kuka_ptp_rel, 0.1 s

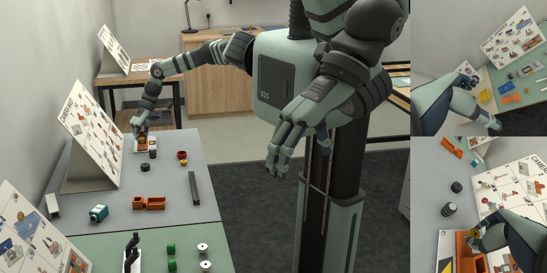R joints 124 109 41 72 49 -26 -142, 292 -596 53, 0 0 -100, 92 39 0, 11, tips 14 23 104, 13 55 105, 5 38 53, -8 36 47. L joints 154 -10 -77 113 -72 -22 -13, 397 396 442, 0 0 -100, -100 0 0, 81, tips 13 10 103, 18 -89 104, 3 -89 105, -11 -90 102. Torso joints 821. Base. Camera 750 774 710, -43 -80 -42, -87 49 -3

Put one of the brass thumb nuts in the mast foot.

R: PTP_REL {A1 0.11, A2 -0.01, A3 -0.32, A4 -0.07, A5 -0.22, A6 -0.06, A7 0.02}
R: GRIP(0.0)
